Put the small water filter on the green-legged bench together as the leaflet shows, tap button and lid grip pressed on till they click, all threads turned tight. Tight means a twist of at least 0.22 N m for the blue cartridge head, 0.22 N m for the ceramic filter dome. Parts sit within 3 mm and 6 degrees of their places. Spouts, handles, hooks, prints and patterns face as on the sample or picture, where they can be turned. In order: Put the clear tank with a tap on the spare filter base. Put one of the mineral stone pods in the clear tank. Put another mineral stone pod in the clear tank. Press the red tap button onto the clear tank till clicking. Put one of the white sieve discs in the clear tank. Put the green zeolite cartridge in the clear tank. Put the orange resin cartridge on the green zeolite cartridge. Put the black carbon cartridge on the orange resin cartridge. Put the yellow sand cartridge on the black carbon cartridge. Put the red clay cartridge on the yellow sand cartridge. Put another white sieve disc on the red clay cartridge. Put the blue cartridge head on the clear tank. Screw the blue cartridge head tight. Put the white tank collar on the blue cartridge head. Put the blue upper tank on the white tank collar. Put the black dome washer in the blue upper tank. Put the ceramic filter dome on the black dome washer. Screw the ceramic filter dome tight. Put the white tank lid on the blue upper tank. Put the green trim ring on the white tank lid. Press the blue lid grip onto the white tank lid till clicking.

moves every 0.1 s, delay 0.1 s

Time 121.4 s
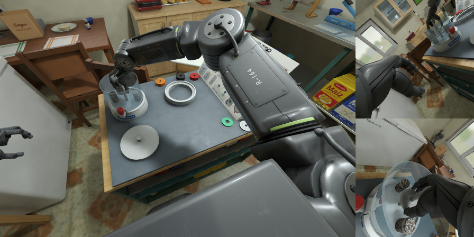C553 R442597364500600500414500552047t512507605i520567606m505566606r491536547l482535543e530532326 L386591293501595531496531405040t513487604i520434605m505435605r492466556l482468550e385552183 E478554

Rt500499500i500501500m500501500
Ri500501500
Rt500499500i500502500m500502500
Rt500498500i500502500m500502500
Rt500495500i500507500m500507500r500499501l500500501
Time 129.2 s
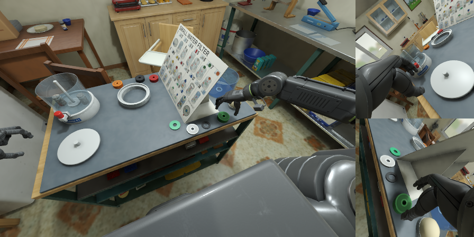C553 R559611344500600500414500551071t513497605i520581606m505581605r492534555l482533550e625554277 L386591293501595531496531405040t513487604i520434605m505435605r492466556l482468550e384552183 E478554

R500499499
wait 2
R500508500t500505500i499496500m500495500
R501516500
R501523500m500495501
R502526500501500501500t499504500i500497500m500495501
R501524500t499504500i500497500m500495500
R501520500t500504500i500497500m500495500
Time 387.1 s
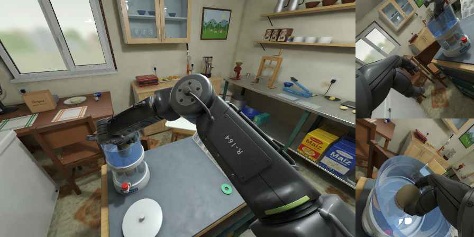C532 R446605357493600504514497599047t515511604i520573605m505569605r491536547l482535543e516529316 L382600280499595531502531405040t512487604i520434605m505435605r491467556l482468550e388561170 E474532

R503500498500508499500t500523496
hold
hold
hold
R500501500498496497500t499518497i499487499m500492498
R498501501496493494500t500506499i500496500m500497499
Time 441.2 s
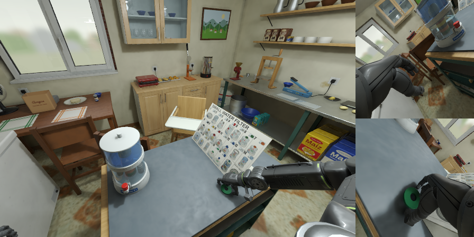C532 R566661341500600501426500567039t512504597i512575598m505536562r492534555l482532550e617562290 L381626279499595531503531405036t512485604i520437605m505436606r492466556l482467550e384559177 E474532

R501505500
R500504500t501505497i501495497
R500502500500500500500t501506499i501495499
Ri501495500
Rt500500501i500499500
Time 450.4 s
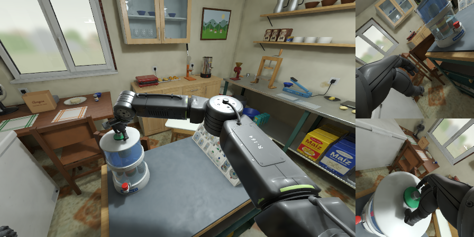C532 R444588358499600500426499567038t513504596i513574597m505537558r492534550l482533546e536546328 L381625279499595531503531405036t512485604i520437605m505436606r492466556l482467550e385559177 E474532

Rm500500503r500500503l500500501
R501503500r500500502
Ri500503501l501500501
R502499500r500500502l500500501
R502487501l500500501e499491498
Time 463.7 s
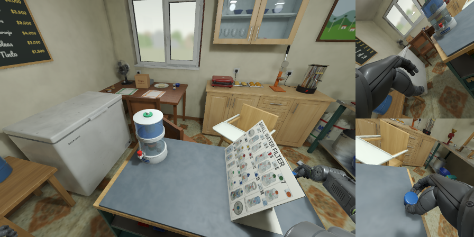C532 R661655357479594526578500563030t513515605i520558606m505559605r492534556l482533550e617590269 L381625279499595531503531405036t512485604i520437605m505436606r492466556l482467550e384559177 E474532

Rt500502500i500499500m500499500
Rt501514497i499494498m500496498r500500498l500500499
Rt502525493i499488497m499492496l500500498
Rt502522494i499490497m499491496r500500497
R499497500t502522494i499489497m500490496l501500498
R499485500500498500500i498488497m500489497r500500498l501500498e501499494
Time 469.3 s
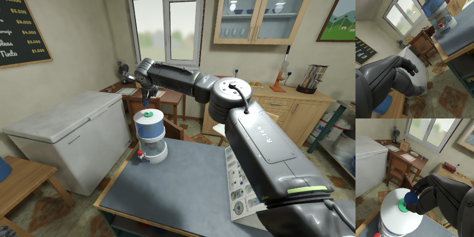C532 R465566398469595509517496598026t512518604i520557605m504557605r491536547l482535543e536535325 L381625279499595531503531405036t512485604i520437605m505436606r492466556l482467550e385558176 E474532

R505518504499503502500
hold
R503502499501501500500
hold
hold
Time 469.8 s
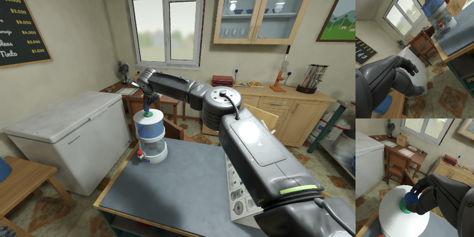C532 R465574401466594507523500597026t512518604i520557605m504557605r491536547l482535543e534539326 L381625279499595531503531405036t512485604i520437605m505436606r492466556l482467550e385558176 E474532

hold
R504502503498500499500
R505505506496500498500
R504505505
hold
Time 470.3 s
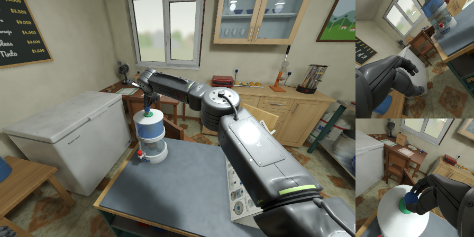C532 R466575402468594506523502597026t512518604i520557605m504557605r491536547l482535543e532540326 L381625279499595531503531405036t512485604i520437605m505436606r492466556l482467550e385558176 E474532

hold
hold
R503499499
hold
R503499499
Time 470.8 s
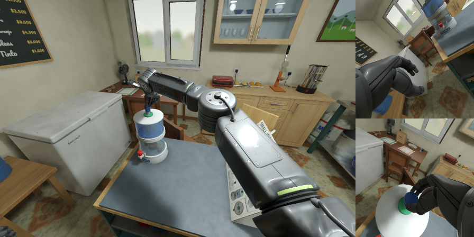C532 R466575403469595505523503597026t512518604i520557605m504557605r491536547l482535543e531541325 L381625279499595531503531405036t512485604i520437605m505436606r492466556l482467550e385558176 E474532

R504499499
hold
hold
hold
hold
R502501499
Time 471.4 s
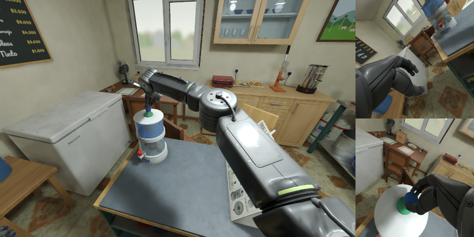C532 R467575403469595505523503597026t512518604i520557605m504557605r491536547l482535543e531540326 L381625279499595531503531405036t512485604i520437605m505436606r492466556l482467550e385558176 E474532

R501503498
R501505498t502529490i498484495m501487495
R501506498
R501506499
R501506499
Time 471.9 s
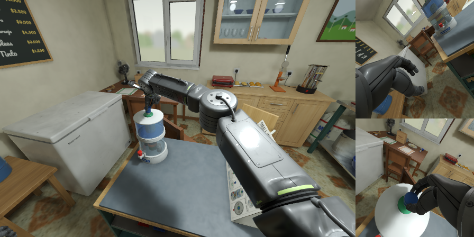C532 R467577403469595505523503597027t512518604i520557605m506558605r491536547l482535543e532541326 L381625279499595531503531405036t512485604i520437605m505436606r492466556l482467550e385558176 E474532

R501506499
hold
hold
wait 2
R502500498t506540481i497478491m498481491
R502501499t508545476i496475489m498478489
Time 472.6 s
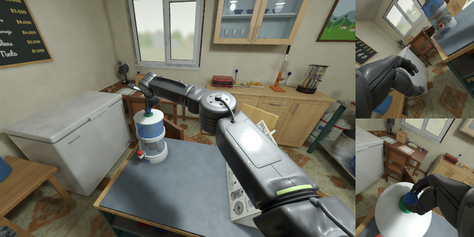C532 R466579403469595505523503597027t511518604i520557605m506558605r491536547l482535543e532542326 L381625279499595531503531405036t512485604i520437605m505436606r492466556l482467550e385558176 E474532

R502502499t508548473i496472488m498475487
R502503499i493472487m500475488
R501504499t509547473i491472487
R501505499
R501506499
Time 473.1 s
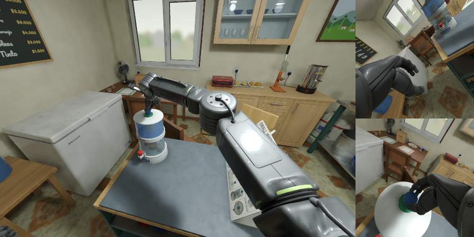C532 R466580403468595505523503597024t510519604i523556605m505557605r491536547l482535543e532542326 L381625279499595531503531405036t512485604i520437605m505436606r492466556l482467550e385559176 E474532

hold
R501507500
Rt511547473m499476488
hold
hold
R501508500499500499500
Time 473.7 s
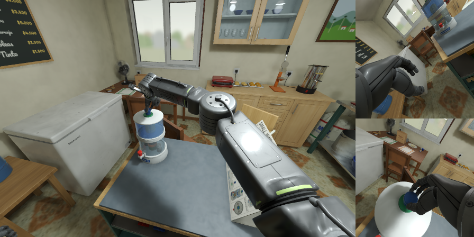C532 R466580403468595505523502597024t512519604i522556605m504556604r491536547l482535543e532543327 L381625279499595531503531405036t512485604i520437605m505436606r492466556l482467550e385559177 E474532

R501510500t508548472i494470486
R501512500
R500514500
R500515500t504548472i495473488
R499516501
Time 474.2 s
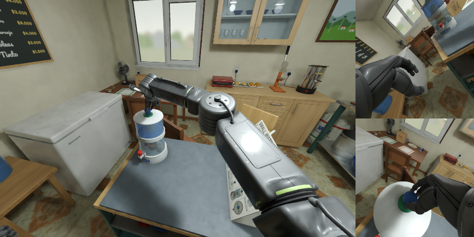C532 R466580404469595505523502597024t517518604i521557606m503554604r491536547l482535543e531543327 L381625279499595532503532405036t512485604i520437605m505436606r492466556l482467550e384559177 E474532

R499516501
hold
hold
R499515501498500499500
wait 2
R500502503500500500500
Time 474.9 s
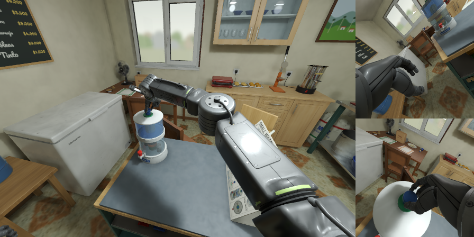C532 R466581404468595506524502597024t517518604i524557605m503553603r491536547l482535543e531544328 L381625280499595532503532405036t512485604i520437605m505436606r492466556l482467550e384559178 E474532

hold
hold
hold
hold
R501500500
hold
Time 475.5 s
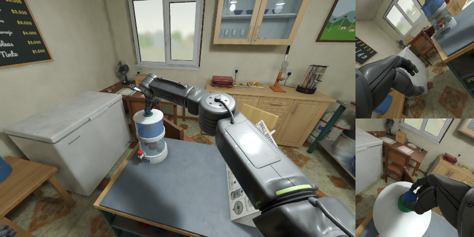C532 R466580404468595506524502597024t517518605i524556605m503553604r491536547l482535543e531543327 L381625279499595531503531405036t512485604i520437605m505436606r492466556l482467550e385559177 E474532

hold
hold
hold
R502499499
hold
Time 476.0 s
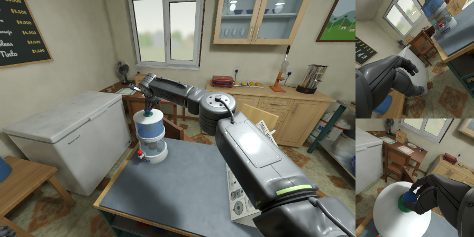C532 R467580403469595506524502597024t516518605i524556605m503554604r491536547l482535543e531543326 L381625279499595531503531405036t512485604i520437605m505436606r492466556l482467550e385559176 E474532

hold
R501500500
Rt505548473i493475489 Li500499500
R500506499t502525492i496488496m501489495 L505501505500499498500t500502500i500498500m500498500
R500515499499500500500t500499500i501500500m500499500 L511502515501497495500
R500518499i502501500m500501500 L520504529501493491500
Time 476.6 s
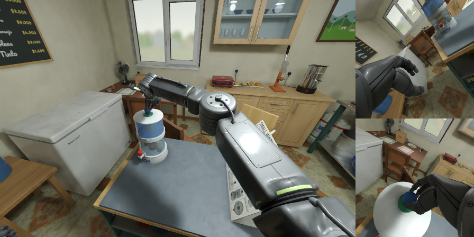C532 R467580403469595506524502597025t516518605i522557605m503554604r491536547l482535543e532543327 L381625279500595531503531405037t512485604i520436605m505436606r492466556l482467550e385559177 E474532

R499516500498499499500t500499500i501502500m500502501 L529506543502490487500
Ri500501499m500503500 L536508554503488483500
Rt499496500i499504500m500507501r500500501l500500501 L541508559504486481500
R502492497t498493499i498509500m501516502r500499503l500499503 L544508562504485479500
R504479497t498491499i497511500m501523502 L545509564504485479500
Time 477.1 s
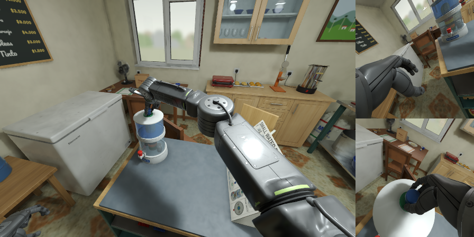C532 R466584403470595504523503597029t516515605i524560605m503554603r491536547l482535543e531545326 L394629297514593535523531408040t512487604i520435605m505434606r492466556l482467550e380565193 E474532

R515470492502493500500t498494500m502519501r500499505l501498504 L544509563504485479500e507537562
R533469482506482500500t498498500i498504500m501505500l500500503 L543509559504486480500
R549472472508473501500m501497500r500500503e591487504 L542508557504486481500
R558474466510468502500r500500502l500500501e597494497 L545509558505486481500
R555477466509468502500m500497500r500500502l500500501e586500489 L546510561506485480500
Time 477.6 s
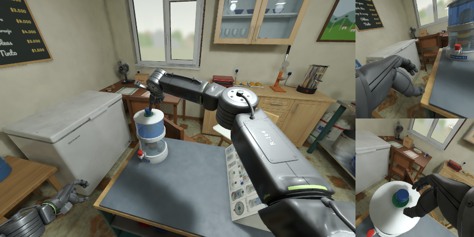C532 R475574398469595505506497600052t513507604i520571605m505574605r491534553l482534548e550539327 L413632325533583544550524417040t512487604i520435605m505434606r492466556l482467550e384580218 E474532

R544482472508472501500 L545512562507485480500
R530488481505480501500l500500501 L544512563508484480500
R516493489503489501500r500499501 L543513563508484480500e559540552
L542512560507485480500e564532550
R502499497500498500500 L539511554506486482500e564523545
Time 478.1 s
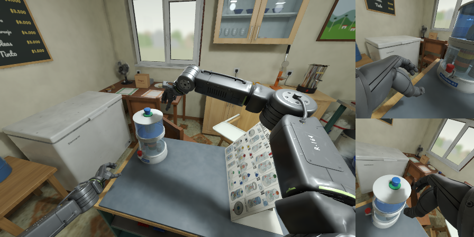C532 R491567388466594503471486595050t512508604i520571605m505571605r491534555l481534549e576540323 L432637353544566561573513433040t512487604i520435605m505434606r492466556l482467550e401599242 E474532

R500499498 L534509544506488485500e559516538
L526507532504491489500e548509528
L517504521503494493500
hold
hold
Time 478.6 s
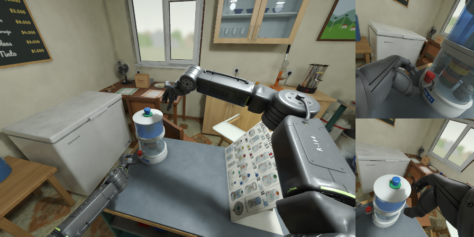C532 R492567387465594503470486594050t512508604i520571605m505571605r491534555l481534549e577540322 L446640372547551572584500445040t512487604i520435605m505434606r492466556l482467550e424606256 E474532

hold
hold
hold
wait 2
R498499498
R497499497 L499498499
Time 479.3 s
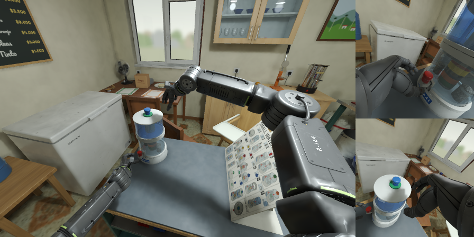C532 R492567387465594503470486594050t512508604i520571605m505571605r491534555l481534549e577540322 L447640373546550573585500447040t512487604i520435605m505434606r492466556l482467550e426606257 E474532

hold
hold
hold
L495494491
L489488482
L482481471
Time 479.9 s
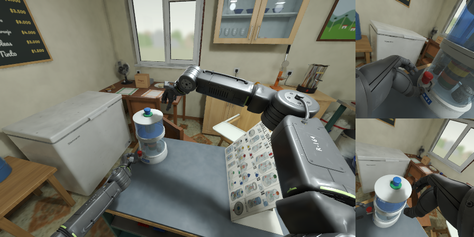C532 R491567387465594503470486594050t512508604i520571605m505571605r491534555l481534549e576540322 L447640373546551573585500447040t512487604i520435605m505434606r492466556l482467550e425606257 E474532

L478476465
R499499498 L477474462e460494469
L478475463e463491470
L482479469e470491475
L486485477
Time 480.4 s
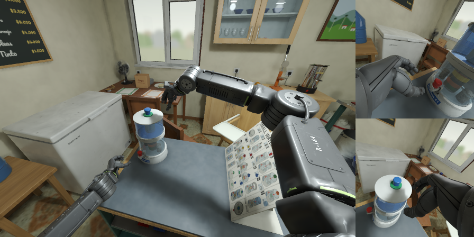C532 R491567387465594503470486594050t512508604i520571605m505571605r491534555l481534549e577540323 L438630359546551573585500447040t512487604i520435605m505434606r492466556l482467550e410605245 E474532

L492491486
hold
hold
hold
hold
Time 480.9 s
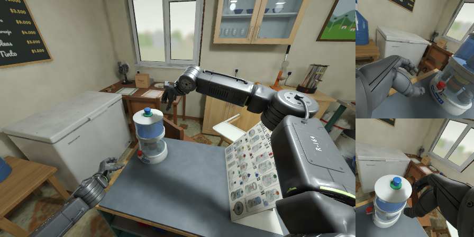C532 R491567387466594503470486594050t512508604i520571605m505571605r491534555l481534549e576540323 L434626353546551573585500447040t512487604i520435605m505434606r492466556l482467550e404604239 E474532

hold
hold
hold
hold
hold
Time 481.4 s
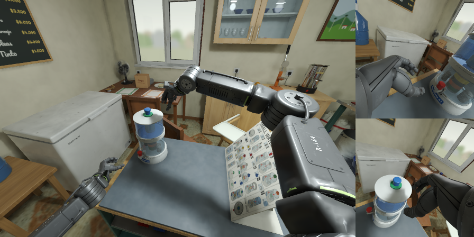C532 R491567387466594503470486594050t512508604i520571605m505571605r491534555l481534549e576540323 L434626353546550573585500447040t512487604i520435605m505434606r492466556l482467550e404604239 E474532

hold
hold
hold
hold
hold
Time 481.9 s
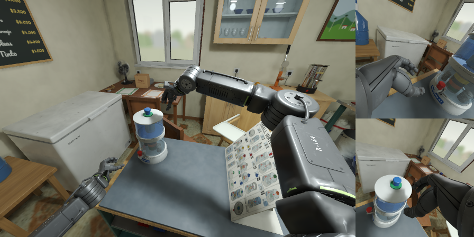C532 R491567387466594503470486594050t512508604i520571605m505571605r491534555l481534549e576540323 L434626353546550573585500447040t512487604i520435605m505434606r492466556l482467550e404604239 E474532

done
